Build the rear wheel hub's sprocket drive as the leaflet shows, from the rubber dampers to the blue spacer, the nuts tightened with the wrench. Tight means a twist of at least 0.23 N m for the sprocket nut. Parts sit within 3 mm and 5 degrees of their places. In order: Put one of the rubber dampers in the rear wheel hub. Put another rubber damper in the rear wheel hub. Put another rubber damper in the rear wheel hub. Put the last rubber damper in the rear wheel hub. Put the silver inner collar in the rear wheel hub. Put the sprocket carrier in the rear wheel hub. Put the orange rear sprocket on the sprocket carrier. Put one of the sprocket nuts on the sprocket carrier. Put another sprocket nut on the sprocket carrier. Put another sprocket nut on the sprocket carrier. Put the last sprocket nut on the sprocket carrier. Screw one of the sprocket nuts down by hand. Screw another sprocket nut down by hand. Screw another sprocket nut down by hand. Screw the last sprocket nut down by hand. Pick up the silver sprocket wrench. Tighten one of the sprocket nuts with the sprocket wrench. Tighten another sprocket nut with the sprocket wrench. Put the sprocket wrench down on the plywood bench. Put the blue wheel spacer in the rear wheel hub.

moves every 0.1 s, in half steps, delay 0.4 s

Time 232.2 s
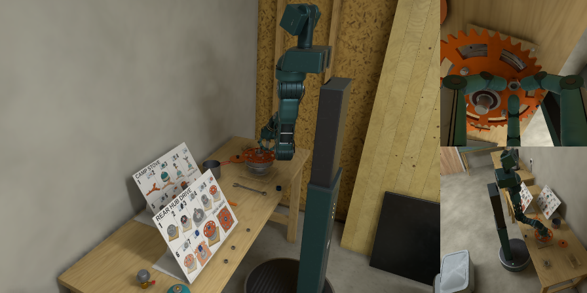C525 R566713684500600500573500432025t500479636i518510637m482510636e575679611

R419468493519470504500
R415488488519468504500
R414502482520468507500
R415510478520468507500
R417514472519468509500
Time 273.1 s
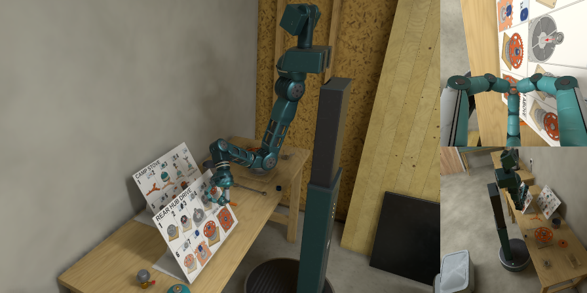C525 R490699539477596484453504588013t500485635i512507635m487507635e549676586

R469454566490534510500
R471462570490534510500
R472468576490536510500
R475478578491536509500
R478484581493536510500
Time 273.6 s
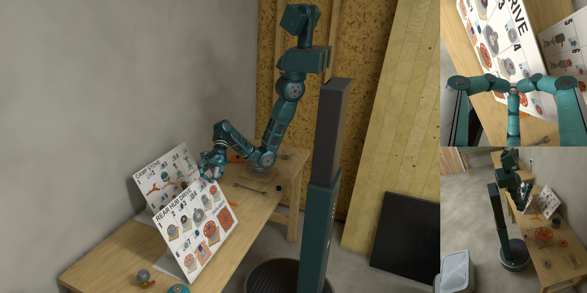C525 R480682555461591483483511598013t500485635i512507635m487507635e548676592

R483492584494536508500
R489496586492536507500
R494502587492536507500
R497506589494538505500
R503510591495538504500
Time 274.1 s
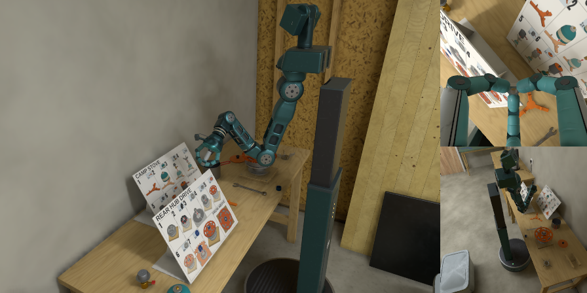C525 R473675577449586490515520597013t500485635i512507635m487507635e551677598

R508514585495534504500
R505510551499522502500
hold
R500500500m505496497
hold
